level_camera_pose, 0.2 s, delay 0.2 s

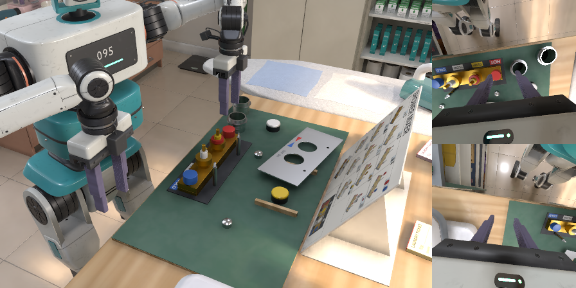R -209 589 658, 0 100 0, 44 0 90, 56. L 42 637 1110, 0 100 -1, 44 1 90, 66. Base. Camera 762, 0 57 82, 100 0 0
R448647415500600500544500590056 L511659527500600499544501590066 B500500500

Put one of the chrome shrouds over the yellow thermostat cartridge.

L518666553500600500544500590066
